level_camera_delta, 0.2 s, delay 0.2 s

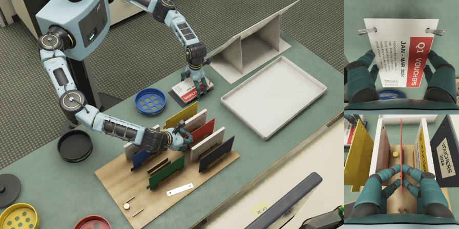R 53 1200 735, 56 70 44, 61 1 -79, 0, tips 19 -7 130, 19 6 131, -19 7 131, -19 -6 131. L 97 1268 1065, 0 100 0, 60 0 -80, 99, tips 19 57 131, 19 -59 131, -19 -59 131, -19 57 132. Base. Camera 1297, 0 81 58, 100 0 0

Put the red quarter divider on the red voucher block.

R500493501500500500500t500525483i500462468m500461468r500539467 L500513500500500500486t500495501i500508502m500508502r500492502 B500500500
